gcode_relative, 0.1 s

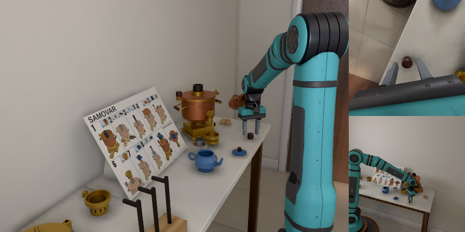R 450 -425 34, 0 -1 -100, 61 79 -1, 47. Camera -110 721 564, 63 -70 -33, -76 -65 -4

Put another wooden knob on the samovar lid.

G91 G1 X0.1 Y0.1 Z-2.0
